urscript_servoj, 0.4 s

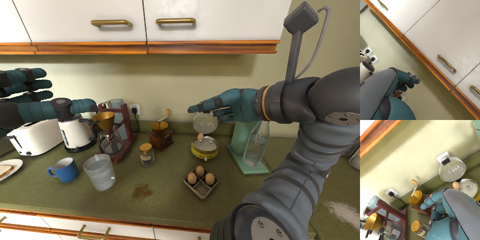R joints 107 111 -16 138 -78 108 -48, 226 -348 438, 91 25 -33, 20 -96 -19, 57, tips 15 -3 124, 15 95 125, 6 44 75, -10 40 66, -22 39 60. L joints 89 16 -45 134 32 -75 142, 324 -121 509, 8 -100 4, -98 -8 -20, 96, tips 15 12 123, 21 -106 124, 4 -106 125, -13 -107 122, -28 -104 102. Torso joints 785. Camera 103 -78 546, 50 -74 -45, -83 -56 0
servoj([1.8681, 1.9404, -0.2827, 2.4155, -1.3548, 1.8930, -0.8326]) # right
rq_move(103) # right
set_thumb([0.015, -0.003, 0.124]) # right
set_index([0.015, 0.095, 0.125]) # right
set_middle([0.006, 0.044, 0.075]) # right
set_ring([-0.010, 0.040, 0.066]) # right
set_little([-0.022, 0.039, 0.060]) # right
servoj([1.5468, 0.2738, -0.7856, 2.3390, 0.5505, -1.3175, 2.4757]) # left
rq_move(0) # left
set_thumb([0.015, 0.012, 0.123]) # left
set_index([0.021, -0.106, 0.124]) # left
set_middle([0.004, -0.106, 0.125]) # left
set_ring([-0.013, -0.107, 0.122]) # left
set_little([-0.028, -0.104, 0.102]) # left
set_torso([0.785])

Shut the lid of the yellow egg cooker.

servoj([1.6892, 2.1213, -0.5401, 2.2956, -1.5655, 1.6986, -1.1709]) # right
rq_move(110) # right
set_thumb([0.015, -0.001, 0.124]) # right
set_index([0.015, 0.094, 0.125]) # right
set_middle([0.006, 0.044, 0.074]) # right
set_ring([-0.010, 0.040, 0.067]) # right
set_little([-0.021, 0.039, 0.060]) # right
servoj([1.5432, 0.2743, -0.7865, 2.3419, 0.5476, -1.3173, 2.4756]) # left
